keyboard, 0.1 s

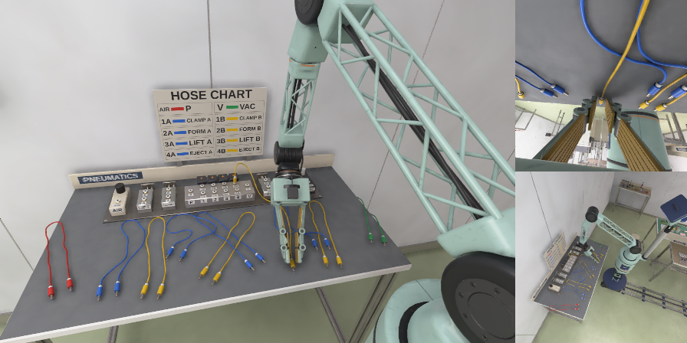R 145 692 565, 5 65 -76, 100 0 7, 23. Base. Camera 721, 3 56 83, 100 -5 0

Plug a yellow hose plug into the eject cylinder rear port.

> x23
